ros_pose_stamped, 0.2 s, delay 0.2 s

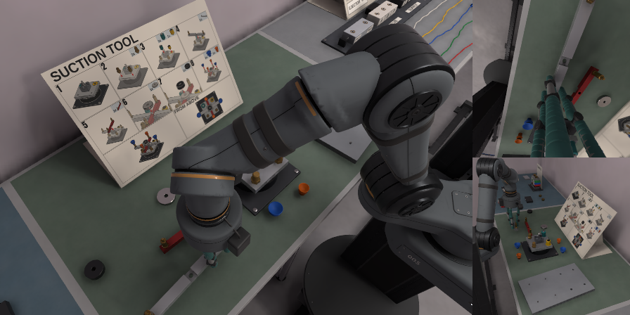R 429 -314 49, -1 0 -100, 90 -44 -1, 30. Camera 550 -136 675, -41 -41 -82, -71 70 0
pose: {position: {x: 0.4287, y: -0.3136, z: 0.0493}, orientation: {x: -0.849, y: -0.528, z: 0.003, w: 0.002}}
gripper: {position: 0.0304}

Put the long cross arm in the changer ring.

pose: {position: {x: 0.4037, y: -0.3217, z: 0.1330}, orientation: {x: -0.850, y: -0.527, z: 0.002, w: 0.002}}
gripper: {position: 0.0002}
